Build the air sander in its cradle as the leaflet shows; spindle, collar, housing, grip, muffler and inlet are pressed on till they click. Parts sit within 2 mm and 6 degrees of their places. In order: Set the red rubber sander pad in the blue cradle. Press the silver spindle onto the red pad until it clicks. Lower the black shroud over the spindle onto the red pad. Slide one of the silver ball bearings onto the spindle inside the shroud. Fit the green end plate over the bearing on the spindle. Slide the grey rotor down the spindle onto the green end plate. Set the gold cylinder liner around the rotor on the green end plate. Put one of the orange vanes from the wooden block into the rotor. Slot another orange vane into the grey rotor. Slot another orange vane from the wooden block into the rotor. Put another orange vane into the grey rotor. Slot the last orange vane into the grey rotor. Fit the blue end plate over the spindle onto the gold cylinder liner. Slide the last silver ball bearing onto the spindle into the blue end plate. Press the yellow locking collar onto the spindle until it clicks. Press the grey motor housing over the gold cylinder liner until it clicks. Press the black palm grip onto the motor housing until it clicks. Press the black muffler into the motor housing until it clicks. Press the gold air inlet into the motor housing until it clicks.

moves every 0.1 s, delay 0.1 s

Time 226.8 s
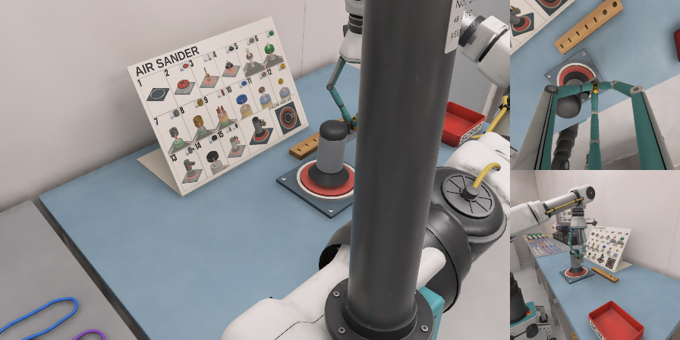C539 R556640470503600498595497468014t500487699i512507699m487507699e621596420

Rt500498500
Rt500498500
hold
Rm500501500
R500497498
R500490498501500501500
R500481498501500502500t500497500i503501500m498501500
R500471498502500502500t500491500i508504500m493504500
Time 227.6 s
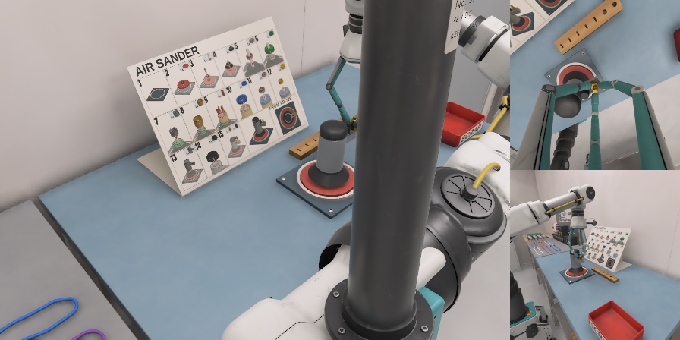C539 R556639470502600498595497468017t500485700i513507699m487508699e621596420

R500466498502500502500t500486500i512507500m488507500
R499468498t500487500i512507500m488507500
R499473498
R499479498
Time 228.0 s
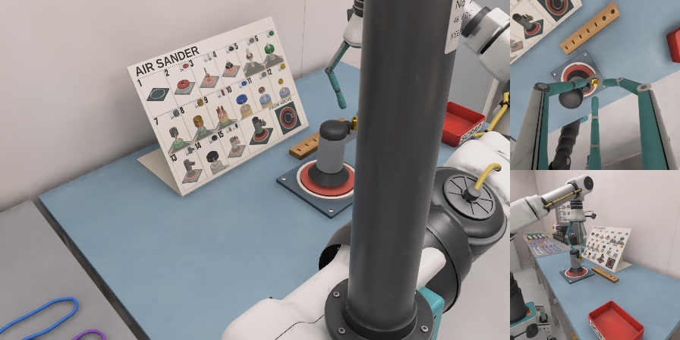C539 R556630470500600500595500468046t500470700i525514699m475515699e620594421

R499481499
R500482498
R501482498500500500500
R501484498e502482495
